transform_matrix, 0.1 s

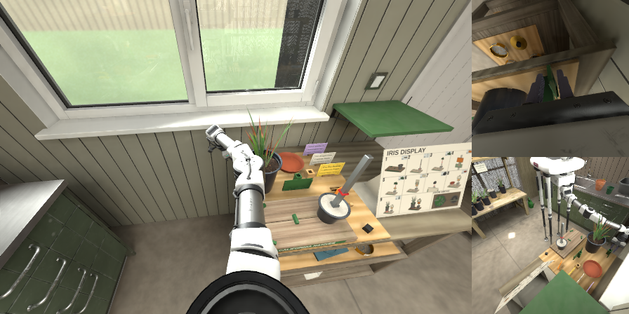R 924 119 42, 14 -45 -88, 96 29 0, 26. Base. Head 9 42. Camera 253 13 683, 73 12 -67, 16 -99 0
matrix: -0.254 0.958 0.135 0.924 0.844 0.288 -0.452 0.119 -0.472 -0.001 -0.882 0.042; gripper: 0.026
base: 0.000 0.000 0.000
head: 0.158 0.734

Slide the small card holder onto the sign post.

matrix: -0.254 0.958 0.136 0.924 0.844 0.288 -0.452 0.119 -0.472 0.000 -0.882 0.036
